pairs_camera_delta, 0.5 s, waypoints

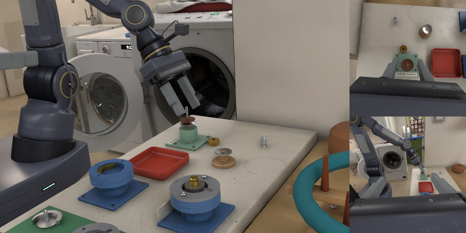R -255 -86 609, 46 -18 87, 89 11 -45, 110. L 27 -23 928, 49 87 -4, -60 30 -74, 46. Camera 368, -8 -94 -32

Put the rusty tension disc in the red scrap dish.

R: position x=+0 y=+0 z=+0 rotation rx=-0.1 ry=+0.1 rz=+0.0 | L: position x=-1 y=+20 z=+9 rotation rx=+0.1 ry=-0.1 rz=+0.1
